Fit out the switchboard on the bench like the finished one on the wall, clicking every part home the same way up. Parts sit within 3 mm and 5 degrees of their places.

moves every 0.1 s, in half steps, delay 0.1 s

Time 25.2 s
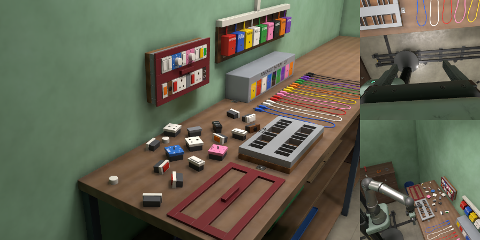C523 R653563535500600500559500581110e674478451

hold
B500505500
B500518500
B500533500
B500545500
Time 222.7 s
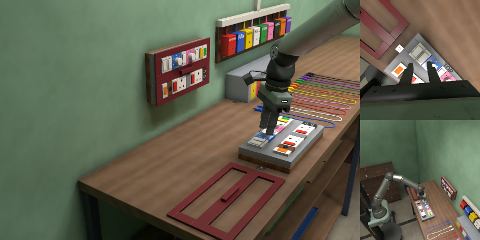C523 R560615499488599504472493596032e610511433

R443514404502452490500
R445514406500456490500
R445514406498460492500
R445514406498462494500
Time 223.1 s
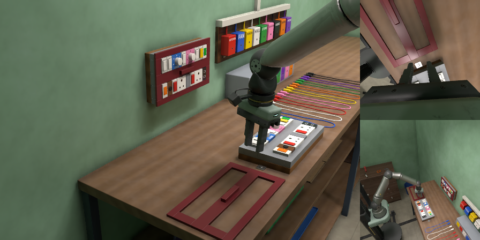C523 R548618478495600502439496579032e606512424

R445514406500466494500e479514461
R447512410500474496500e477518459
R450510415498480496500e481516465
R460506431498486498500e485512474
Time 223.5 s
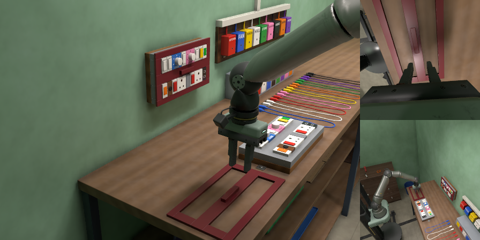C523 R536621458499600501422499563032e601515416

R469506449
R483502472500498500500
hold
hold
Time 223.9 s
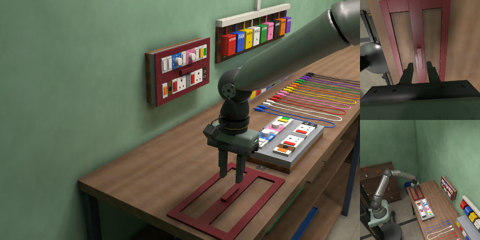C523 R530622448500600500419500559032e599517411

hold
R500522502500500500496
R500542502
R500546500498500500500
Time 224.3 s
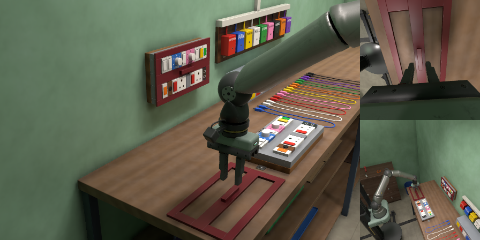C523 R530625448500600500419500559028e598518411

R500536500
R500526502
R500516500
R500508500
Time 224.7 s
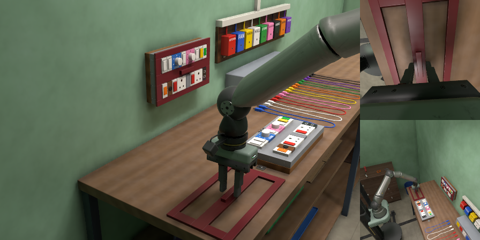C523 R530633449500600499419500559028e595522413

hold
hold
hold
R500500500500500500472
hold
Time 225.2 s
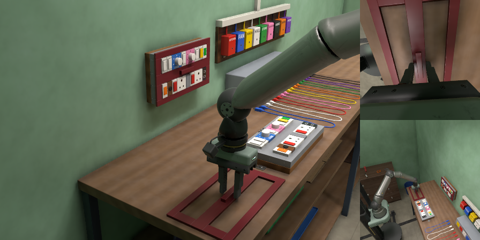C523 R530633449500600499419500559028e594522413

hold
hold
R500486500
R500462500
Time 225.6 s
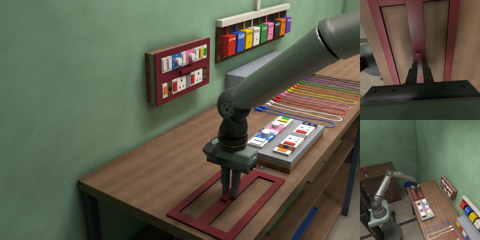C523 R530633448500600499419501559013e594522413

R512444514
R529436539e534466507
R546442563e535466519
R558456580e535470531
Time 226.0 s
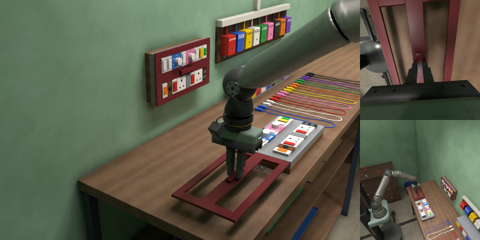C523 R534621454500600499419500559013e600517413

R565468590e533476537
R567474590
R567476592
R565480594
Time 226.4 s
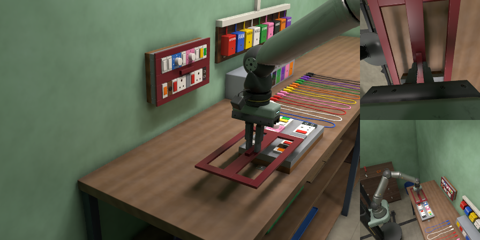C523 R549614474500600499419500559013e607511421

R567484592
R567486592500502500500e517496538
R567488592e513502540
R567494592e513506546
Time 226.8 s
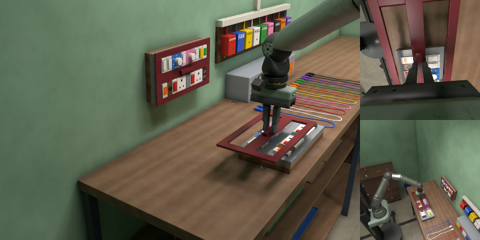C523 R564610495500600499419500559013e612509431

R565500590e511510548
R562506584e507514548
R544520561
R523536531
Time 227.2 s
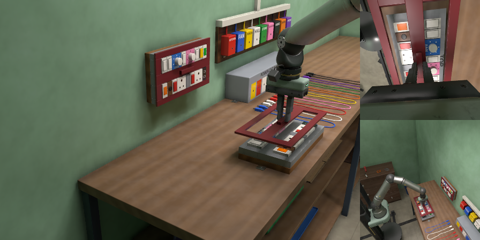C523 R578611514500600499419501559013e615511442

R506536508
R500518500
hold
hold
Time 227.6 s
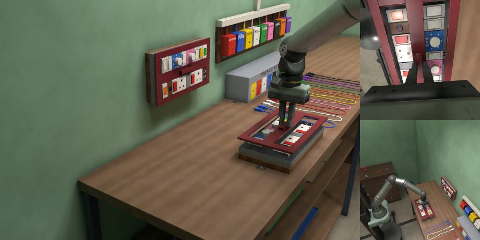C523 R580617516500600499419500559013e613514446

hold
R498504500
R498510500500498500500
R498514498
R500512498
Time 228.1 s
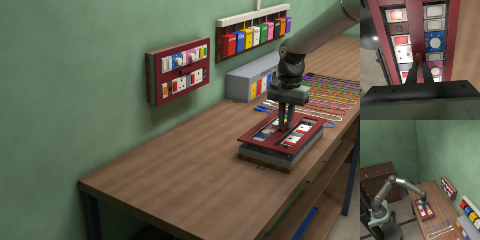C523 R579619516500600499419500559013e613514446

R500506500
hold
hold
R500500502
hold
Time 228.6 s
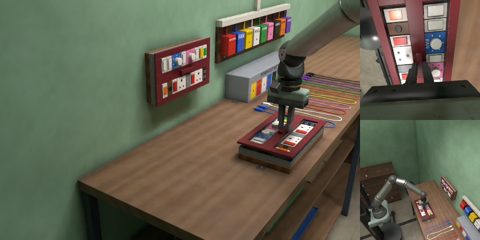C523 R579620516500600499419500559013e613515446

hold
hold
R500500500502500498500
hold
hold
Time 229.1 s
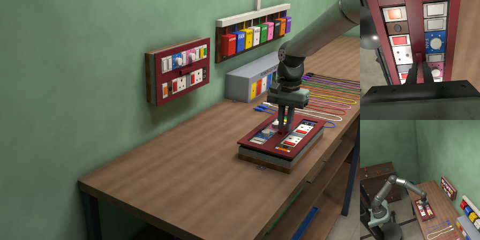C523 R579621516501600500419501558013e612515446

R502498500
hold
hold
R500504500
R500508500
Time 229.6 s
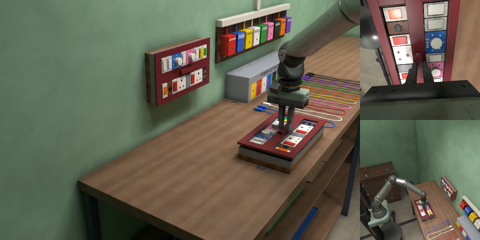C523 R579621516501600500419501559013e612515446

R500510500
R500510500
R500506500
hold
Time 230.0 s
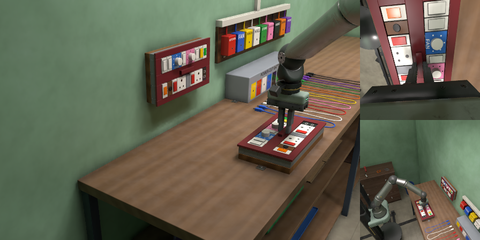C523 R579623516501600500419500559013e612516447

R500500500500500500500
hold
R500502500
R500508500
R500518500
R500526500
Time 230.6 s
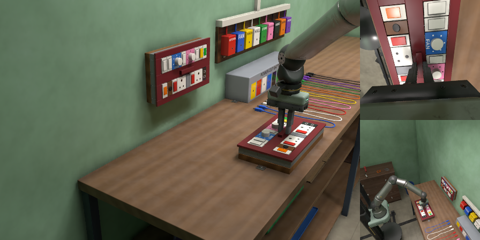C523 R579623516500600500419500559013e612516447

R500534500
R500536500
hold
R500516500
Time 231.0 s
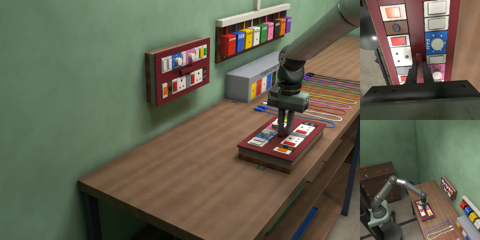C523 R579623516500600500419500559013e612516448

R500496500
R500492500
hold
hold
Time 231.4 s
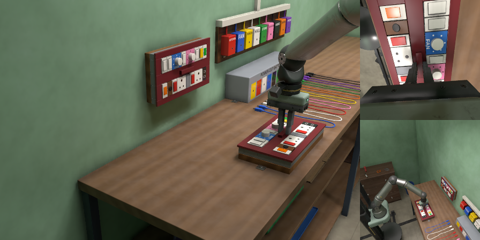C523 R579623516500600500419500559013e612516447

R500494500500500500510
R500496500500500500507
R500496498
R500496498e494502494
R500480500
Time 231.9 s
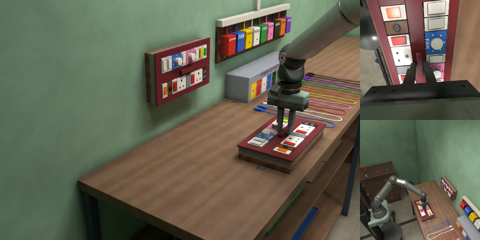C523 R579622516500600500419500559020e612515447

R500466500
R500456500
R500458500
R500474500
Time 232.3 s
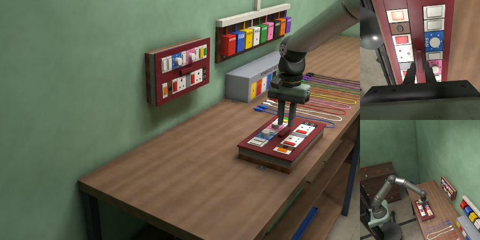C523 R579616516500600500419500559020e614513445

hold
hold
hold
R510478492500500500540
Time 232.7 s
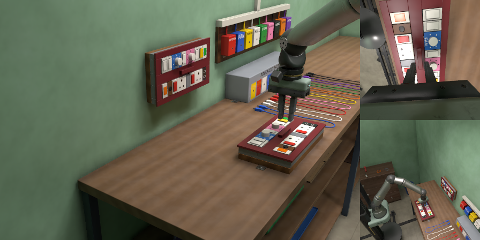C523 R579612516500600500419500559020e615512444

R522452485500500500540
R533428477500500500540
R537420475500500500540
R535424475500500500540
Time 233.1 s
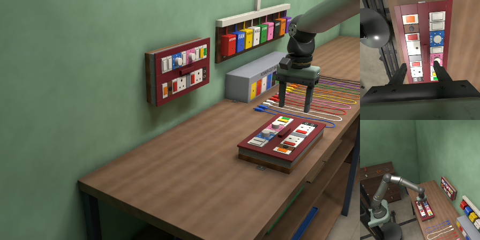C523 R585600512500600500419500559080e621506440

R527440479498500498515e531474471
R514468488
R504492496500500500500
hold
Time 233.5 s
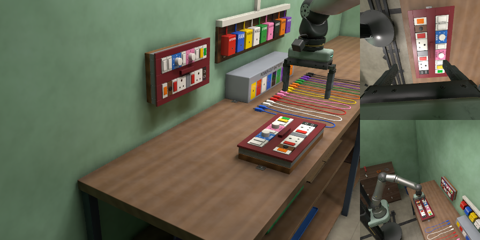C523 R589590509500600500419500559110e629500434

hold
hold
hold
hold
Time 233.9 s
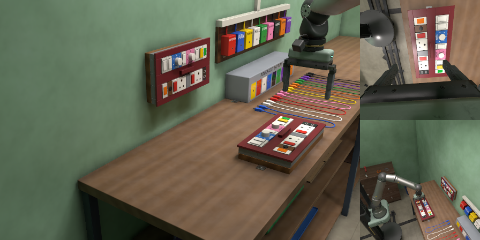C523 R590590509500600500419500559110e629500433

hold
hold
hold
hold
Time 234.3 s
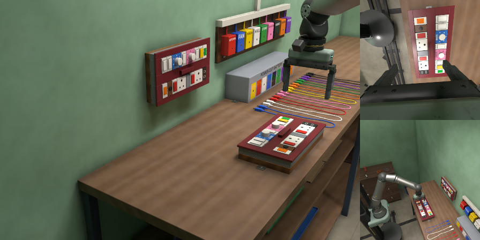C523 R590590509500600500419500559110e629500434

done
